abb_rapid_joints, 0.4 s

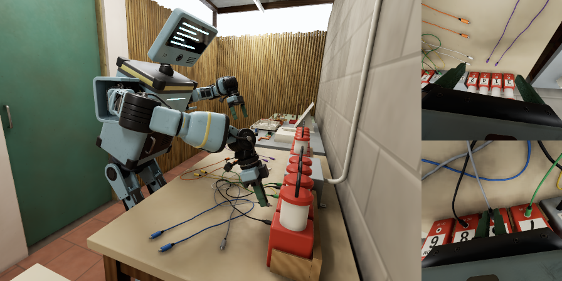R joints 114 42 -106 85 71 -57 51, 647 -279 57, 42 -1 -91, 0 100 -1, 11. L joints 128 85 -85 139 89 -82 40, 394 330 236, 41 -10 -91, 25 97 1, 110. Torso joints 427. Base. Camera 728 -930 413, -37 90 -25, 92 39 3
T_ROB_R: MoveAbsJ [114.4,42.2,-106.3,85.1,71.3,-57.1,50.8], vmax, fine, tool0;
T_ROB_R: g_MoveTo 11.0;
T_ROB_L: MoveAbsJ [127.6,84.9,-84.5,138.6,88.6,-82.5,40.2], vmax, fine, tool0;
T_ROB_L: g_MoveTo 110.0;
Set_torso [427.0];
Set_base [0.0,0.0,0.0];

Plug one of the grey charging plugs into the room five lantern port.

T_ROB_R: MoveAbsJ [113.2,40.4,-105.8,81.3,72.0,-56.3,49.0], vmax, fine, tool0;
T_ROB_R: g_MoveTo 0.0;
Set_base [0.2,0.0,0.0];
